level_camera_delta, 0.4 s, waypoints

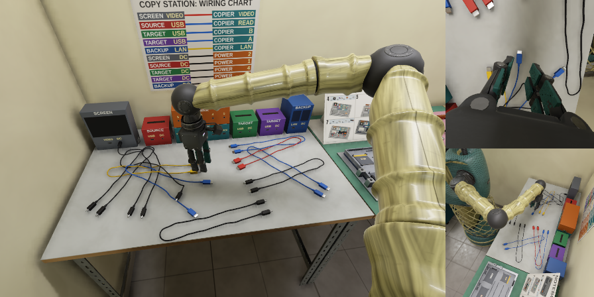R -73 507 531, 10 99 -2, -25 0 -97, 34. Base. Head -18 40. Camera 1412, 0 64 77, 100 0 0

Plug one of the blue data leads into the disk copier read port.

R486586504500495500499 B500500500
